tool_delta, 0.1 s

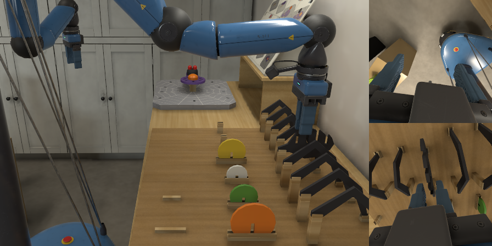R 288 335 789, 0 100 0, 1 0 -100, 22. L -465 344 1489, 0 100 1, 54 1 -84, 94. Base. Camera 470, 0 38 92, 100 -1 0

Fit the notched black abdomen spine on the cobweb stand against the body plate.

R500500511500500500500 L500500500 B500500500
